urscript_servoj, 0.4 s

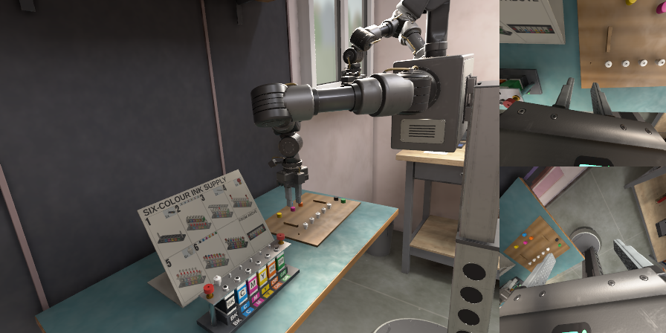R joints 145 37 -126 125 -68 34 -164, 420 -280 431, 0 -1 -100, -42 -91 0, 110. L joints 94 49 -114 123 -71 -9 146, 414 324 156, 0 1 -100, -28 -96 -1, 32. Torso joints 908. Base. Camera -133 1209 606, 61 -74 -28, -78 -61 -10
servoj([2.5231, 0.6543, -2.1965, 2.1824, -1.1792, 0.5988, -2.8676]) # right
rq_move(0) # right
servoj([1.6455, 0.8582, -1.9923, 2.1520, -1.2416, -0.1623, 2.5478]) # left
rq_move(180) # left
set_torso([0.908])
set_base([0.000, 0.000, 0.0000])

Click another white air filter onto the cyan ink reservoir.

servoj([2.5242, 0.6532, -2.1946, 2.1837, -1.1787, 0.6004, -2.8645]) # right
servoj([1.4654, 0.6437, -1.9873, 2.0292, -1.1681, -0.2842, 2.5979]) # left
set_base([0.000, 0.000, 0.0004])
